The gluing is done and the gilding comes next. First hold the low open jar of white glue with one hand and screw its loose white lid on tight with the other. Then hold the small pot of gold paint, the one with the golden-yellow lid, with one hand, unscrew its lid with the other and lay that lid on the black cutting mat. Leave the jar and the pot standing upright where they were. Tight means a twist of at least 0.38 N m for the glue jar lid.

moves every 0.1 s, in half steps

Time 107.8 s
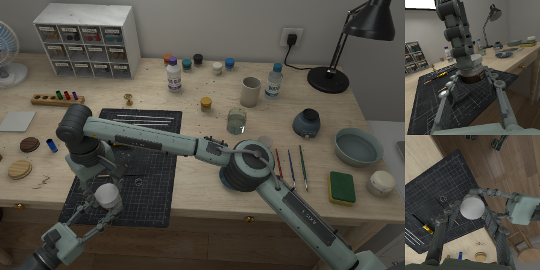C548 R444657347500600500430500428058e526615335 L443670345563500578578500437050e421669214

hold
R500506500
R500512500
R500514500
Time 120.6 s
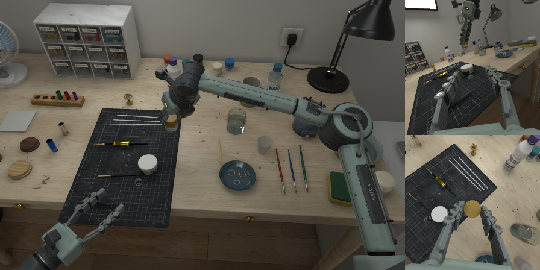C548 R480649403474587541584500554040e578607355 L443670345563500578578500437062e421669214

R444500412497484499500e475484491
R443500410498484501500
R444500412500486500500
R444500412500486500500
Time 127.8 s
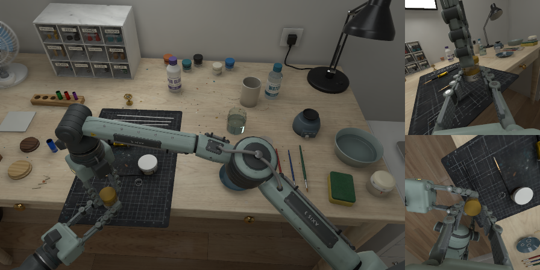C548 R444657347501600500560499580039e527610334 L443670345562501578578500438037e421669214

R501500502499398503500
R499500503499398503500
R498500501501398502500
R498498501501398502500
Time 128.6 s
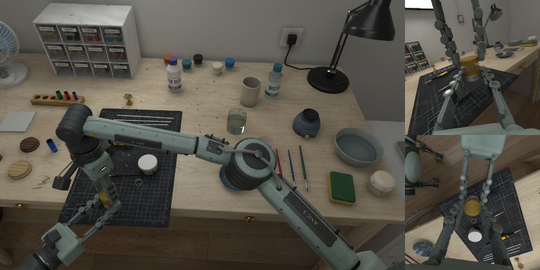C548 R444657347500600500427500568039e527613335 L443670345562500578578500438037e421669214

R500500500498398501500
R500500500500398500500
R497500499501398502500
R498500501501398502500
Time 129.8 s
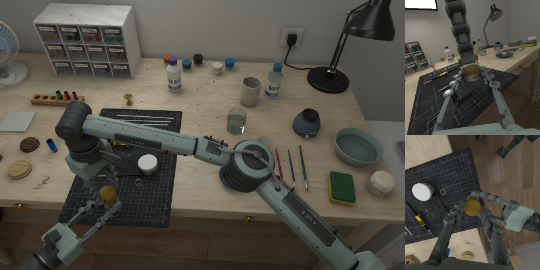C548 R444656347500600500447500415039e526614335 L443670345563500578578500437037e421669214

hold
hold
R504478503500504500500
R514460508500514500500
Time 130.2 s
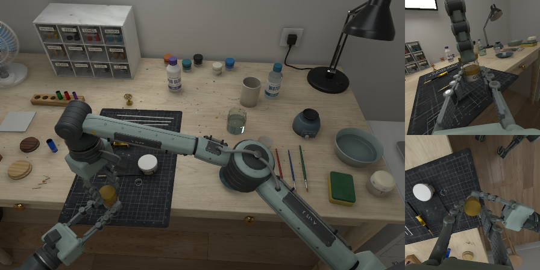C548 R444654347500600500446500416039e526613334 L443670345563500578578500437037e421669214

R539470524500544500500e535478522
R564494544500574500500
R580506556498588501500
R580510554497590499500
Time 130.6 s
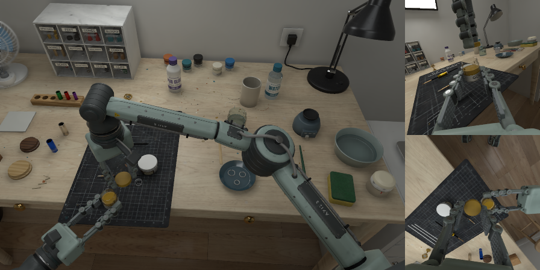C548 R457651356499600500413499451039e539610343 L443670345563500578578500437037e421669214

R575524552499588498500
R567544545499578498500
R544572530499550498500
R519594514499522498500
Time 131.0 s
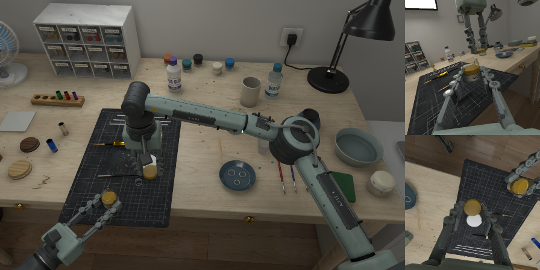C548 R470658365499600500400499501039e553615352 L443670345563500578578500437037e421669214

R505596504
R500584500
R500558500
R500536500500500500515e504510503
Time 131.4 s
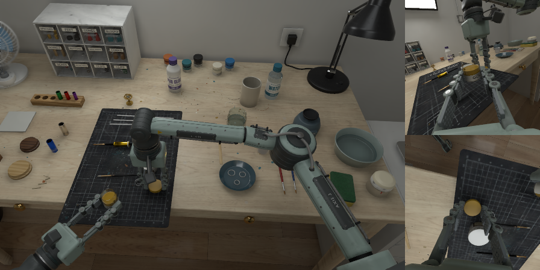C548 R471678365501600500400501506039e555624354 L443670345563500578578500437037e421669214

R500514500
hold
hold
R500500500
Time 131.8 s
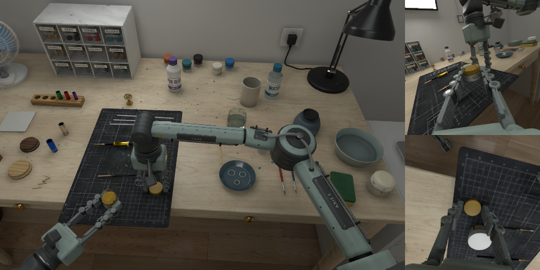C548 R471680365501600500400501506051e555623354 L443670345563500578578500437037e421669214

hold
hold
hold
R500476500
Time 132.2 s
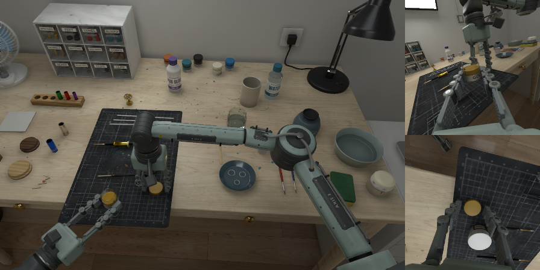C548 R471680365500600500400500506055e555624354 L443670345563500578578500437037e421669214

R500450500
R499422498
R499408498500502500505
R496400497501510502500
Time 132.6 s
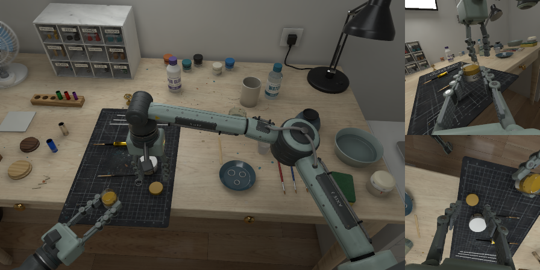C548 R471665365500600500400500507055e554617352 L443670345563500578578500437037e421669214

R492404493503522505500
R478436485506550510500
R467470477509580516500
R462492473507592521500
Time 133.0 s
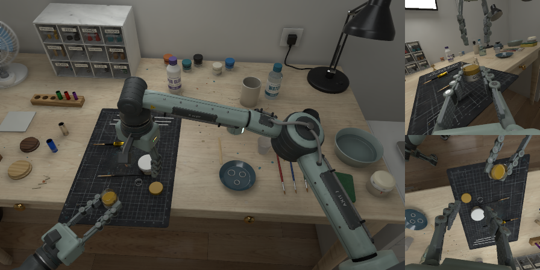C548 R466650362493600505410492543060e553609350 L443670345563500578578500437037e421669214

R461498471505594525500e510484497
R463502470500594528500e507484496
R460502470497592531500
R461502471494590533500
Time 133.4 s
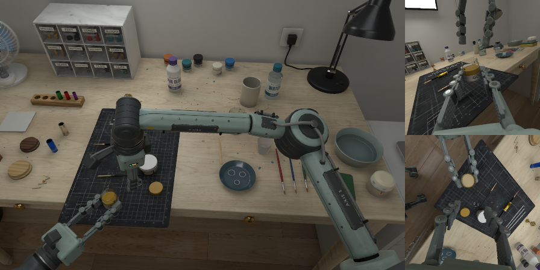C548 R457650355479596518471477593060e553606349 L443670345563500578578500437037e421669214

R461500471490590535500
R463500470487590537500
R463500470485586538500
R466502476487576537500
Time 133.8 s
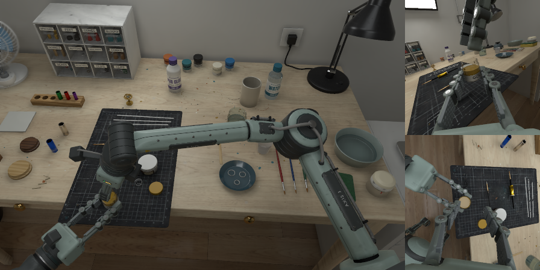C548 R449651349468591526533485593060e552605348 L443670345563500578578500437037e421669214

R472508479486564533500
R483524486489540522500
R493540495494518510500
R497542499
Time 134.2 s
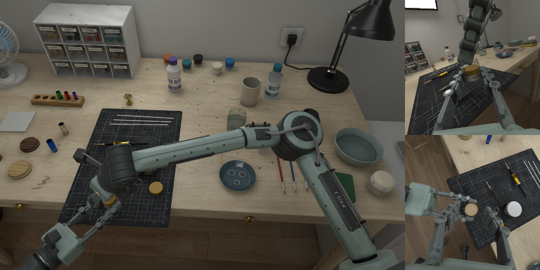C548 R445656346463587531563499578060e551607348 L443670345563500578578500437037e421669214

R499534498500500500471
R500518500
R501506502
hold
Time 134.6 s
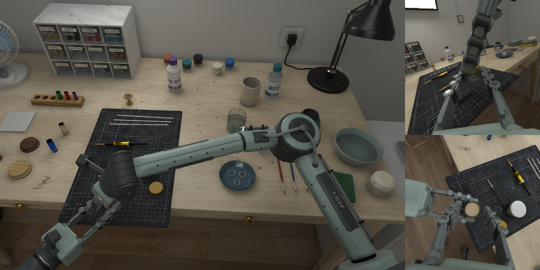C548 R445660346463587531563499578054e550609348 L443670345563500578578500437037e421669214

hold
hold
hold
hold
R500500500500500500494
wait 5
L500500500500500500525
hold
hold
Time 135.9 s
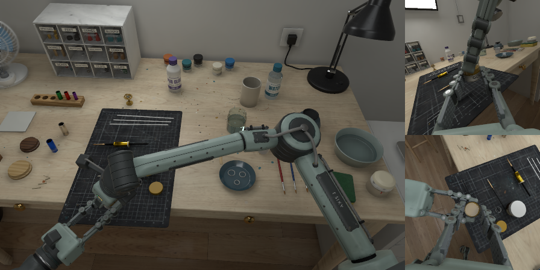C548 R445660346463587531563499578036e550609349 L443670345563500578578500437037e421669214

hold
hold
hold
hold
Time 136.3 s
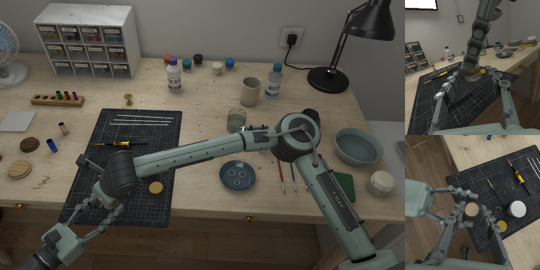C548 R445660346463587531563499578036e550609349 L443670345563500578578500437062e421669214

hold
R502486499
R502464499
R512456518500502500500e515478498
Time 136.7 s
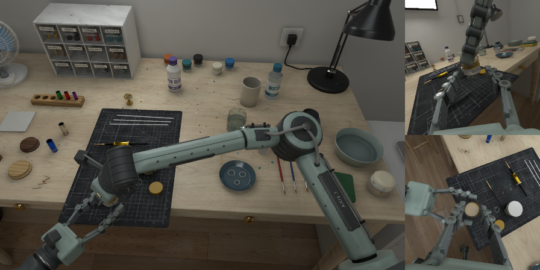C548 R446655346463587531563499578036e551607348 L443670345563500578578500437062e421669214

R533468550500508500500e534486508
R547486577498510501500e549500518
R555498586498512501500 L501500502
R556502588500512500500 L494496494
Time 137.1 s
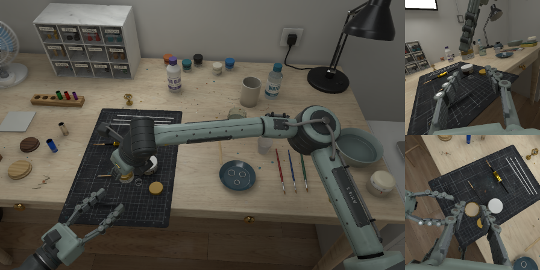C548 R456653363465587533569500572036e560606351 L443670345563500578578500437062e421669214

R556506588502512499500 L484492479e500506484
R554506589502514499500 L469486460e501514469
R554504589500514500500 L455478445e503518460
R557504590500512500500 L447470438e504520459
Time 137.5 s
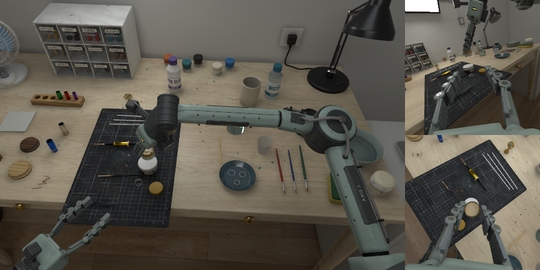C548 R468654383468588536576500565036e571609355 L435666335562500578578500438062e422671208

R557506590500512500500 L448464435e506520462
R557506590502512499500 L452462440e507516471
R557504590502514499500 L455460447e504510479
R556504588500514500500 L466466460
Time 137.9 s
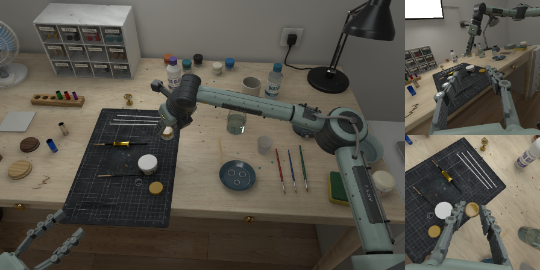C548 R481655403472588539582500558036e578612356 L425657323562500578578500438062e423674200

R554504589500512500500 L477476472
R554504589502512499500 L487484485
R556504588503514501500
R557506590501514502500
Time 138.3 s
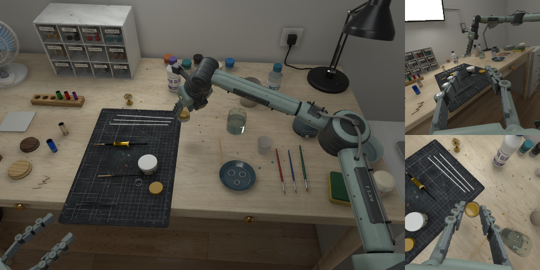C548 R493656423476588542587500550036e582615357 L422655320562500578578500438062e422673198

R556504588500512500500 L500500500
R556504588502512499500
R554506589502512499500
R550516582503512501500
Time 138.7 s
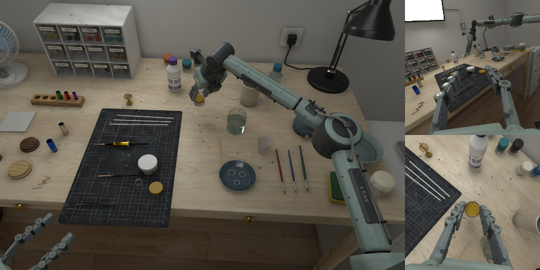C548 R505658442480588543591501542036e579618358 L422655320562500578578500438062e422673198

R545538571503510501500
R531558551502508499500
R513570523
R500562504e511522503 L500500500
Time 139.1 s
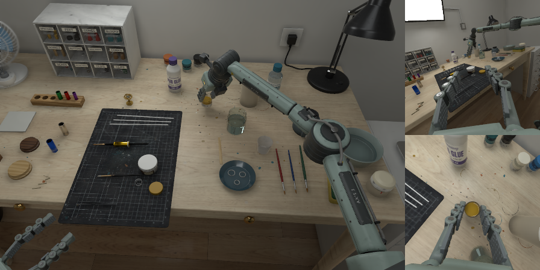C548 R511671451482588544593500538036e576624359 L422655320562500578578500438062e422673198

R497544499e510514501
R498526497501500502522e506504503
R499510498e504504503
Re501504502
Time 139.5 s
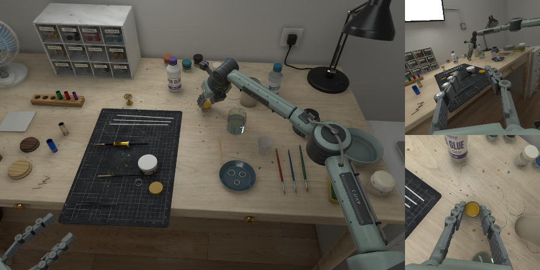C548 R510675451482587545593500537037e577626359 L422655320563500578578500437062e422673198

hold
hold
hold
hold
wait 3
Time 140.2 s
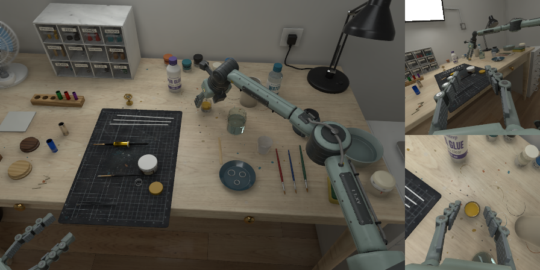C548 R511675451482587545593500537058e577626359 L422655320563500578578500437062e422673198

R501478497
R503452489
R510428474
R518420458
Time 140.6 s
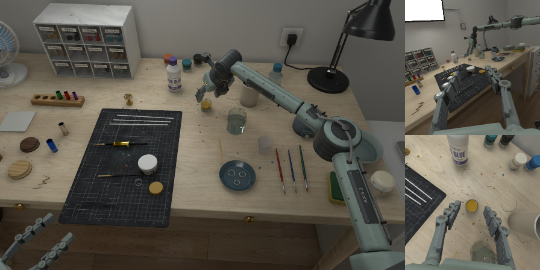C548 R512666448481587545593500537058e581622359 L422655320563500578578500437062e422673198

R523426446
R522438442
R519456453
R512472468
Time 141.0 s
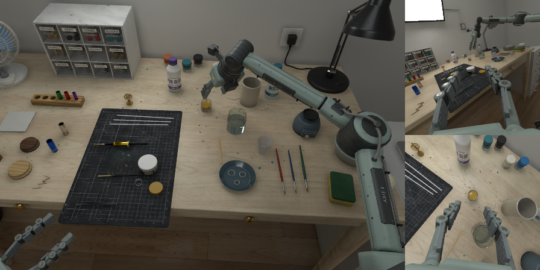C548 R516652437481587546593500537058e593616357 L422655320563500578578500437062e422673198

R506488485
R503496496497500499500
hold
hold
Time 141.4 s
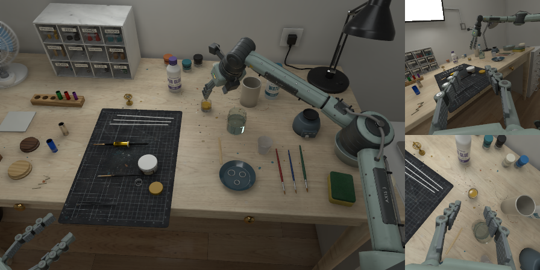C548 R517650435482587545593500537058e594615357 L422655320563500578578500437062e422673198

hold
hold
hold
hold
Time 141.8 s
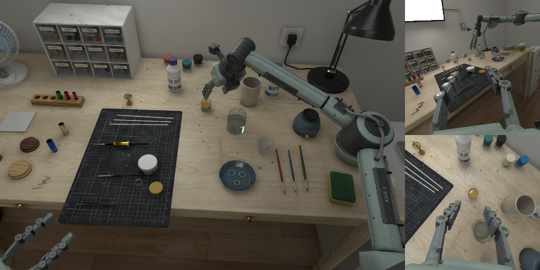C548 R517650435482588545593500537058e594615357 L422655320563500578578500437062e422673198

hold
hold
hold
hold
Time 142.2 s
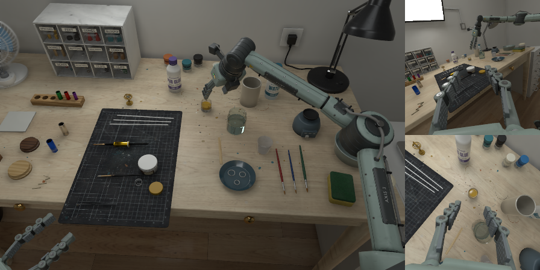C548 R517650435482588545593500537058e594615357 L422655320563500578578500437062e422673198

done
